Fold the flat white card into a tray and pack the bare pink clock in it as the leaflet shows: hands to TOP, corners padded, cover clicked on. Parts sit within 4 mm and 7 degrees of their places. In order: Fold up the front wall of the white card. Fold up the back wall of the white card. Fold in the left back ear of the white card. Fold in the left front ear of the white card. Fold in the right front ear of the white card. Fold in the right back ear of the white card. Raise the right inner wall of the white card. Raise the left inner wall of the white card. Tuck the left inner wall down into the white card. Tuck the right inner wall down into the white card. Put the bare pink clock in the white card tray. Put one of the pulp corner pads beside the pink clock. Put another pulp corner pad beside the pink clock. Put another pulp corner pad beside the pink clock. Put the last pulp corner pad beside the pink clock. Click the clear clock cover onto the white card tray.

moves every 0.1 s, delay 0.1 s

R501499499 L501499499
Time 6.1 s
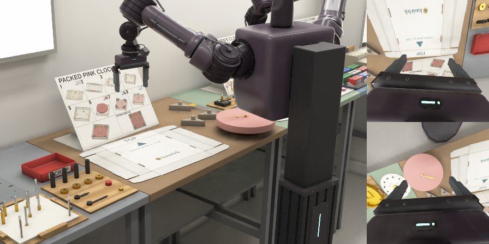C520 R566635774500600500419500441110e639544761 L449643737500600500419500441110e463558664

R501497499 L501496499
R501491499e497491501 L501490499e501492503
R501484499e497483502 L501484499e500485503
R501483499e497482502 L501484499e500484504
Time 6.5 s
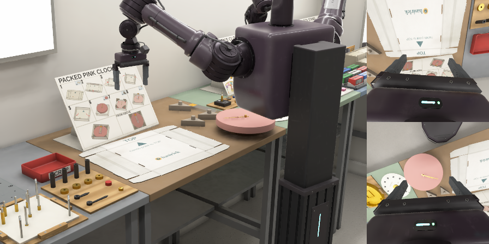C520 R566632774500600500419500441110e639543761 L449640737500600500419500441110e463556664

R501490498e497489502 L501490498e500490504
hold
hold
hold
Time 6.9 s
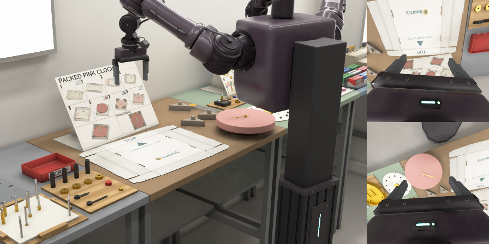C520 R566629773500600500419500441110e638537761 L449636736500600500419500441110e463551664

hold
R501498499
R501499499
hold
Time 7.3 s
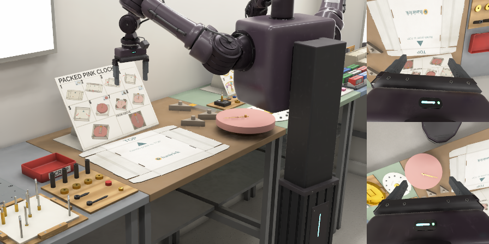C520 R566628774500600500419500441110e639538761 L449636736500600500419500441110e463551664

R501501500499498501500
R502503500499496502500
R503505500498495502500e503502500
R503506500497494503500e503501499
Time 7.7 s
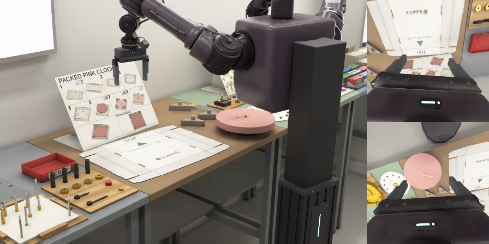C520 R566630774498600499421498438110e640538762 L449636736500600500419500441110e463551664

R503507501497493504500e505503500
R503508501497491505500e507504501 L501499499
R503510500497490506500e508505501
R503511499497489507500e509506501
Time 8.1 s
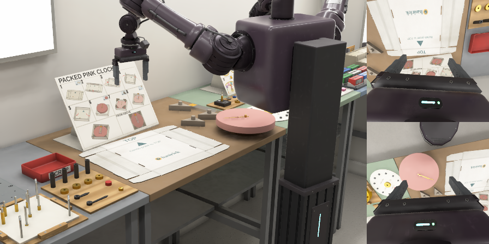C520 R567633775493599493430490429110e643540761 L449636736500600500419500441110e463551664

R503512499496487508500e511508502
R503513498496486510500e512509501
R502514497497486511500e513509500
R502514495497485513500e514511500
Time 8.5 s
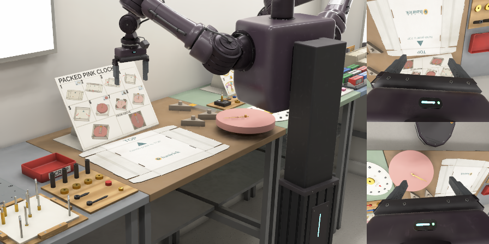C520 R568639774482597485447477418110e649543761 L449636737500600500419500441110e463551664

R501514493497484515500e515513500
R499514491498484516500e515514500
R497514490500483518500e515516501
R495513488501483520500e516517500
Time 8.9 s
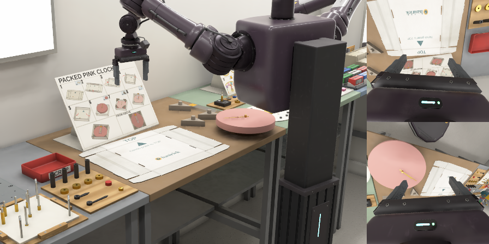C520 R568645772467591476472466410110e656549760 L449636737500600500419500441110e463551664

R494512486502484522500e515519500
R492510484503485524500e516520499
R490507483506486526500e515522499
R488505482508487527500e515525499
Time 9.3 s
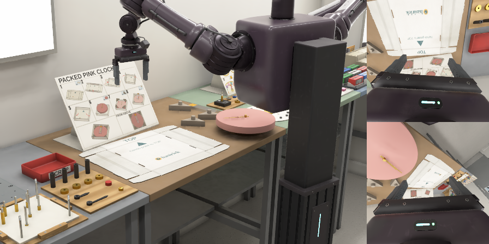C520 R564651766443575466511466406110e664557759 L449636737500600500419500441110e463551664

R487502481509488528500e513527500
R486500480511491529500e513529499
R485497480513494530500e513531498
R485494481514496529500e512533498
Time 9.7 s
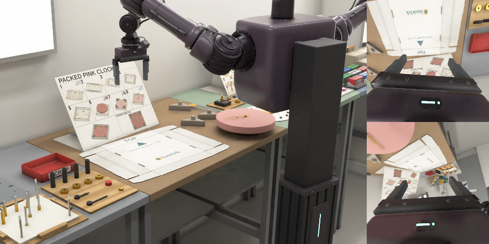C520 R558652758421550465536492407110e670568759 L449636737500600500419500441110e463551664

R484492483514499527500e511535498
R483492484512502523500e508539498
R481494484507503518500e506542498
R479497483501502511500
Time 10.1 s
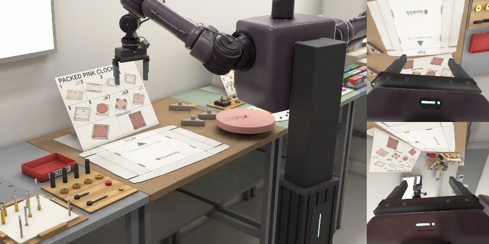C520 R552650752408526471534521408110e675582757 L449636737500600500419500441110e463551664

R477500482495499504500
R477502480490496499500e490535507
R477503478489494496500e485529512
R477503475489491493500e480527515
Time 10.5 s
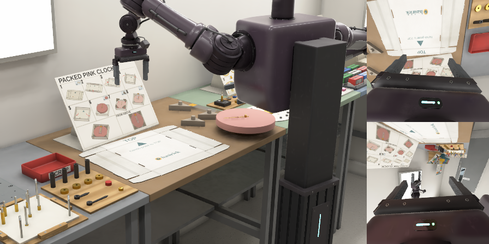C520 R541650743406516468534517408110e674599758 L449636737500600500419500441110e463551664

R479504473491490491500e477523516
R482504473493489491500e475519517
R484505472495489490500e471515519
R487506471497489488500e469510520
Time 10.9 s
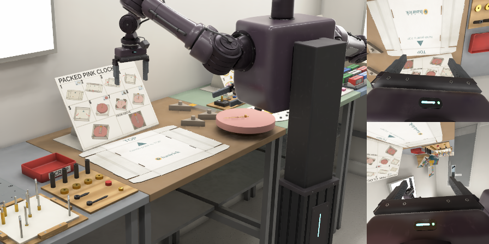C520 R531652732415521452549499413110e664609765 L449636737500600500419500441110e463551664

R490508472499488487500e466505521
R494510475501488487500e466501520
R498511478503489486500e466496519
R501513482505490485500e465492518
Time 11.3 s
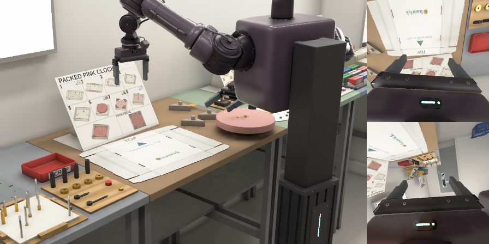C520 R527655722428534439561489422110e650611774 L449636737500600500419500441110e463551664

R504515487508490485500e465486518
R507516492509491485500e466483516
R508516498511493485500e467482513
R510517503512494485500e468479511
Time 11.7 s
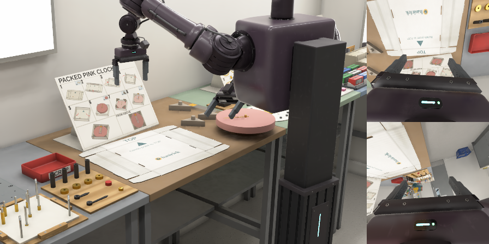C520 R528662716448555434569481430110e636606781 L449636736500600500419500441110e463551664

R512516508513495486500e470476509
R512515513514496486500e471474507
R512513518515497487500e472474505
R513511522515498488500e476475504
